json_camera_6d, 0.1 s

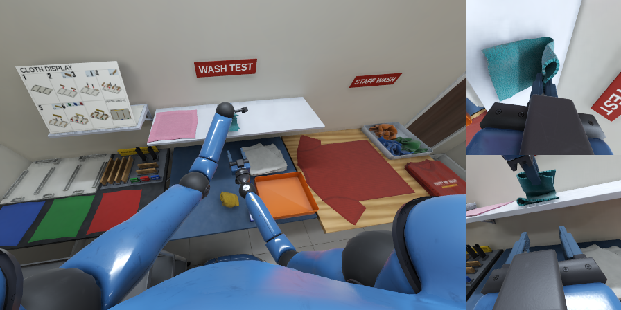R 13 -14 835, -24 -79 57, 97 -19 14, 62. L -32 -217 849, -1 -18 98, -1 -98 -18, 7. Base. Head -6 52. Camera 1761, 0 -62 -79
{"right": {"position": [0.013, -0.014, 0.835], "rotation": [0.008, -0.586, -0.810, 0.972, -0.187, 0.145], "gripper": 0.062}, "left": {"position": [-0.032, -0.217, 0.849], "rotation": [-1.000, 0.011, -0.007, -0.009, -0.983, -0.184], "gripper": 0.007}, "base": [0.000, 0.000, 0.000], "head": [-0.106, 0.906]}

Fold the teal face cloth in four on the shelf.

{"right": {"position": [0.013, -0.014, 0.835], "rotation": [0.008, -0.586, -0.810, 0.972, -0.187, 0.145], "gripper": 0.062}, "left": {"position": [-0.030, -0.212, 0.848], "rotation": [-1.000, 0.011, -0.008, -0.009, -0.980, -0.197], "gripper": 0.000}, "base": [0.000, 0.000, 0.000], "head": [-0.105, 0.908]}
